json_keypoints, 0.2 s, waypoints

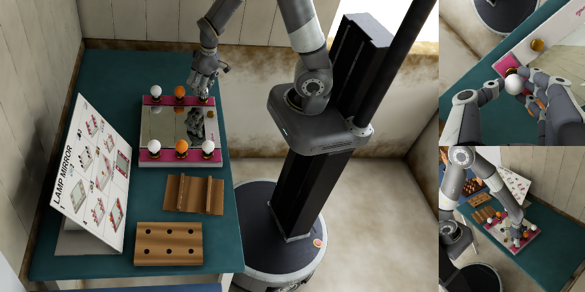R 314 -310 937, 0 0 -100, 81 58 0, 37, tips 0 -26 174, 30 19 175, 0 35 179, -30 19 175. Base. Camera 745 838 1923, -29 -62 -73, -94 31 11
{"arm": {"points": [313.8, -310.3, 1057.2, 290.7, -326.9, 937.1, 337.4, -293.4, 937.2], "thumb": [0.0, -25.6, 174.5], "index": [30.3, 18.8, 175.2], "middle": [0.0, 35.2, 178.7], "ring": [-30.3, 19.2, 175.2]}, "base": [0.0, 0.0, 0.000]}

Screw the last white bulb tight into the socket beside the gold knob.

{"arm": {"points": [314.1, -309.3, 1056.1, 293.3, -312.1, 936.0, 335.6, -306.4, 936.1], "thumb": [0.0, -22.6, 174.5], "index": [30.3, 23.8, 177.2], "middle": [0.0, 24.2, 176.7], "ring": [-30.3, 23.3, 177.2]}}
